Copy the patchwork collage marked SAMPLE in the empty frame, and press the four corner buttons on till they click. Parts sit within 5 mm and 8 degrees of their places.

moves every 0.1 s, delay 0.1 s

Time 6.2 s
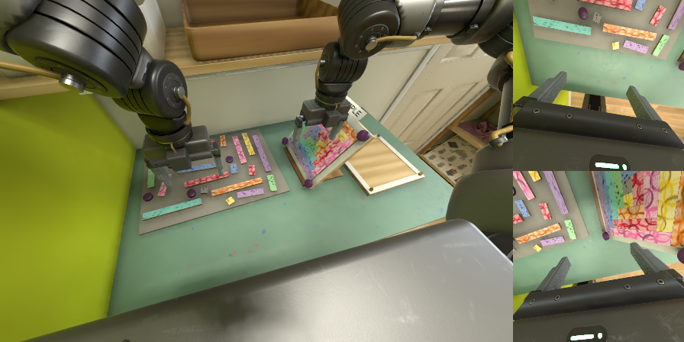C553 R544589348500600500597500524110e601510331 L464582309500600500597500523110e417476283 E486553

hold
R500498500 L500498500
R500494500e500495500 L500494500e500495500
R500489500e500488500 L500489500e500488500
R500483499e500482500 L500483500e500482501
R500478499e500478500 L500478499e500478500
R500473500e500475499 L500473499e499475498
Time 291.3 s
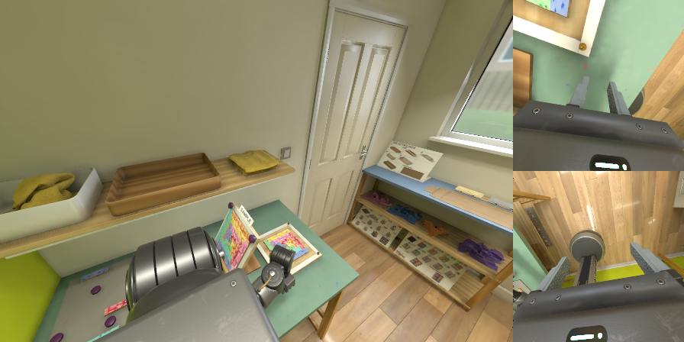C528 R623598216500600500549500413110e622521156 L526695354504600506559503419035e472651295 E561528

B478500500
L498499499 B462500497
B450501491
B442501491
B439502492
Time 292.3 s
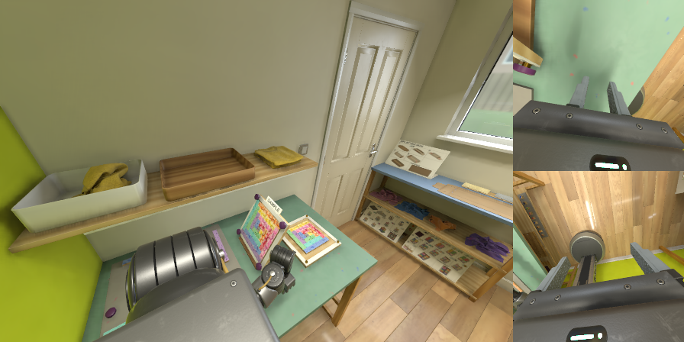C528 R623598216500600500549500413110e623521156 L527695354504600506559503419035e473651296 E561528

hold
hold
hold
hold
hold
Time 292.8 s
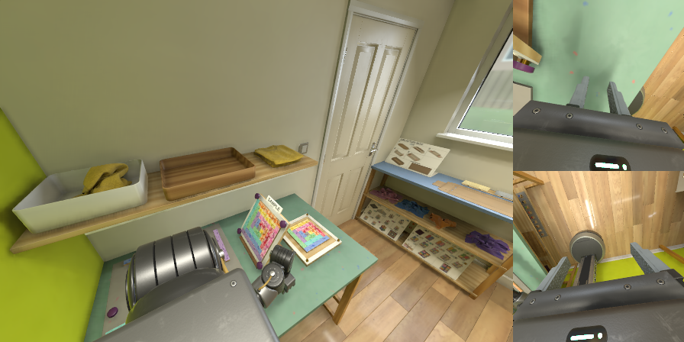C528 R622599216500600500549500413110e621520155 L525695354503600506559503419035e471651294 E561528

hold
hold
hold
hold
L493500500 B500500500
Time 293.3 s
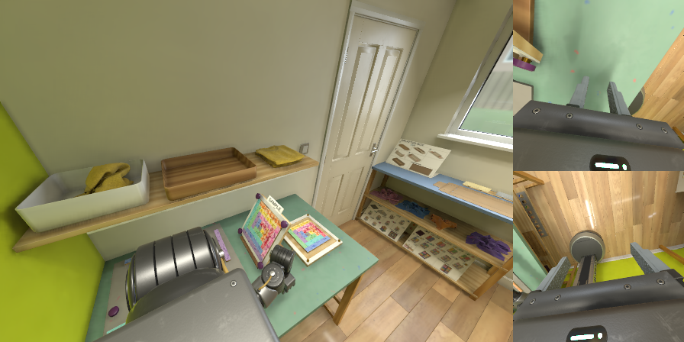C528 R623598216500600500549500413110e621521155 L526695354503600506559503419035e471651295 E561528

L485499499501498499500
L471500498501494500500
L458500497501489500500
L443500498500483500500
L434500498500478500500
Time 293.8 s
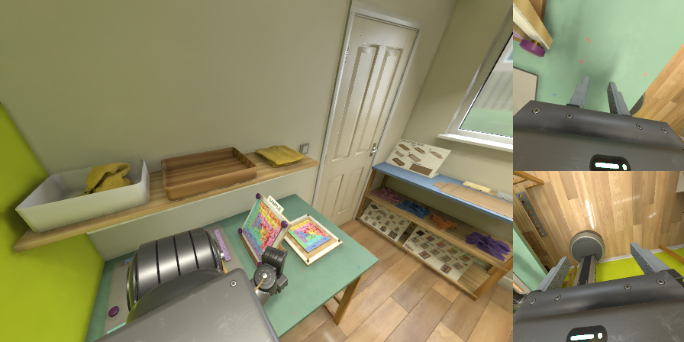C528 R623598216500600500549500413110e622521156 L518695354503600507563503423035e466651290 E561528

L430500503500475501500
L430501511500474501500
L433501522500474501500
L437501530501475501500
L441500539501475501500
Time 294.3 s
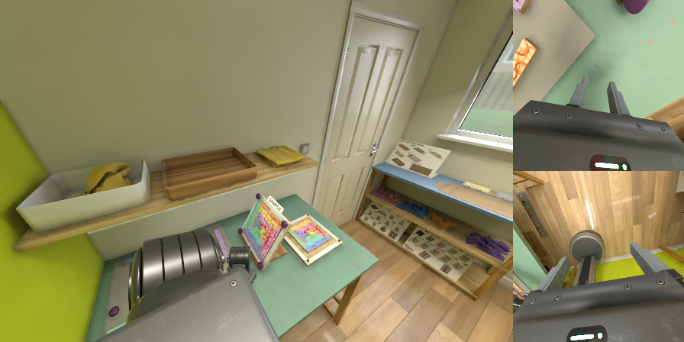C528 R623598216500600500549500413110e622521156 L486695356501600508588503453035e460650281 E561528

L444500545501475501500
L447500550500474501500
L450500551499474500500
L452499551497475499500
L453499552496474497500
